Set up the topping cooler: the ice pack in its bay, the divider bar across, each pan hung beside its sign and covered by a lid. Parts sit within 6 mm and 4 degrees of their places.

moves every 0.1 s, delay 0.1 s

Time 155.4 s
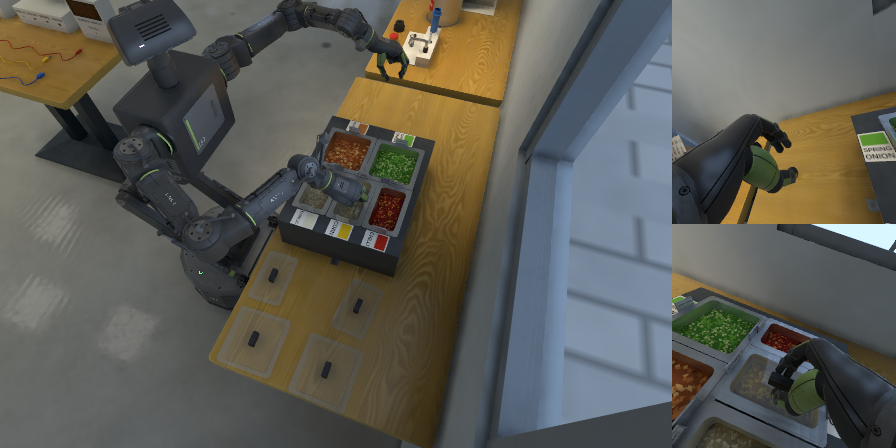C558 R513728424515592537594498466021t516529624i524565625m506565624r490543556l478542551e426691363 L549702524525596489403524491030t515476625i523431626m506431625r490460566l479461560e463682583

R499474499t500499500m500501501r500499504
R499475499i500501500r500497505l501498506
R498491499t499498500i500501500r500499506l500499503
R499496499l501498504
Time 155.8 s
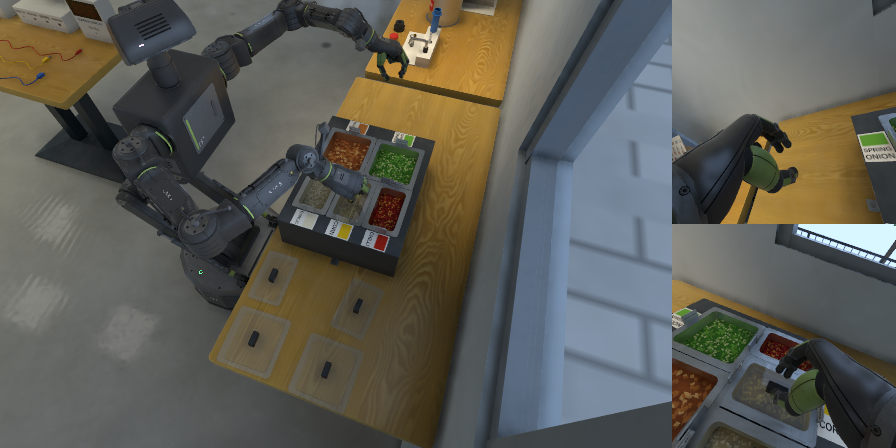C558 R513719424515592536594498466023t516528624i524566625m507566625r490541559l478541554e426686363 L549702524525596489403524491030t515476625i523431626m506431625r490460566l479461560e463682583

Rr500500504l501499503
Rl501499503
R496498493499501500500r500500502 L494499494499501500500i500499500
R491495479498503499500l500500501 L486501483499502501500
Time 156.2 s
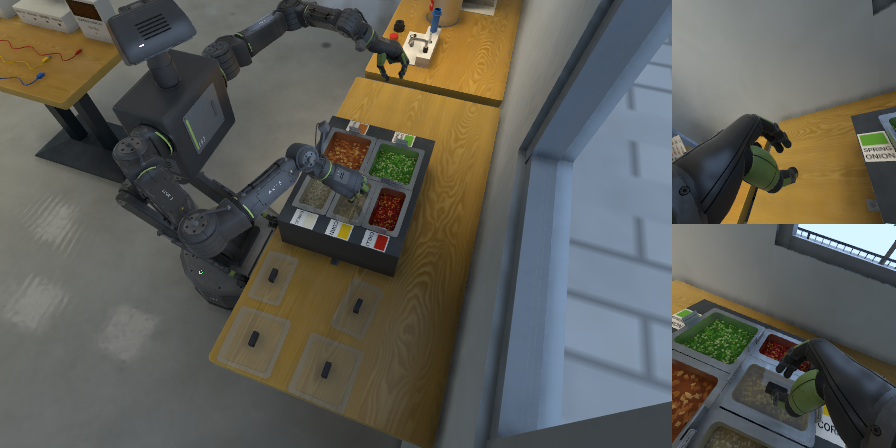C558 R513719424515592536594498466025t515527624i524566625m507567625r490540565l479539558e426685363 L549702524525596489403524491030t515476625i523431626m506431625r490460566l479461560e463682583

R486492465497505499500r500500501l500500501 L478503471498504502500
R482490454495507499500 L473504461498505503500
R480489450494508499500 L470505458497505503500
R480489450494508499500 L469505458497506503500e509495490
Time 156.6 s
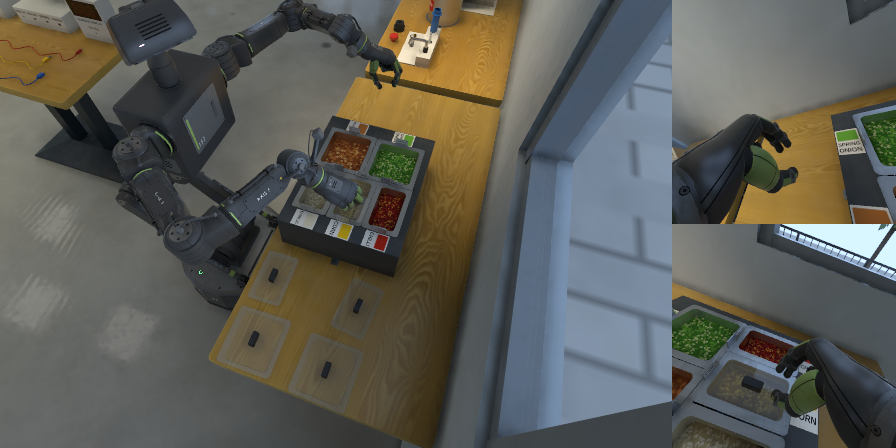C558 R509717413518593532592496461025t515527624i524566625m507567625r490540566l479539559e418685356 L542703515522596485403522495030t515476625i523430626m506431625r490460566l479461560e465683581

R479489449494507500500 L468506458497506504500
R479489449494507500500 L469505458497506504500
R480489449494508499500e469493487 L469506457497506504500
R480489449494508499500 L469506457497506504500
